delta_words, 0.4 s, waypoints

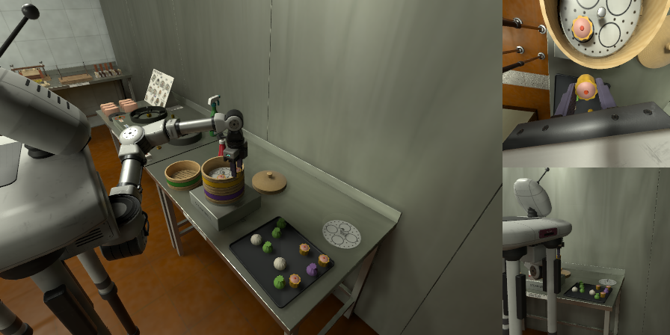R -63 598 868, 0 100 0, 46 0 89, 36. Base. Camera 872, 0 56 83, 100 1 0

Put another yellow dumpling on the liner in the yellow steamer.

R left 25 down 13 away 85 ccw 7 close 1 B500500500
